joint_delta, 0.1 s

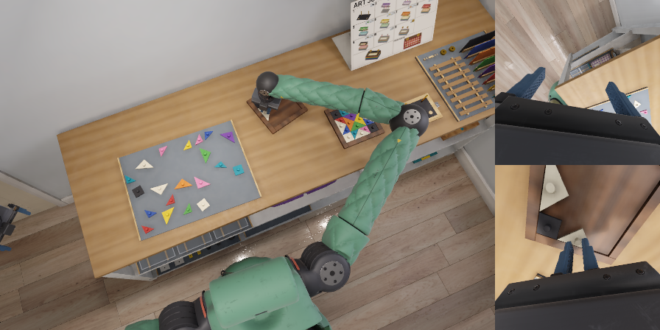R joints 115 56 -118 109 -79 79 -89, 737 -330 840, 0 0 -100, -67 -74 0, 17. L joints 132 87 -106 109 -79 114 -108, 559 631 1045, 0 0 -100, 74 -67 0, 110. Torso joints 461. Camera 102 7 2222, 30 -12 -95, -38 -92 -1

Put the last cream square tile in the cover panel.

R516493500522511505525507
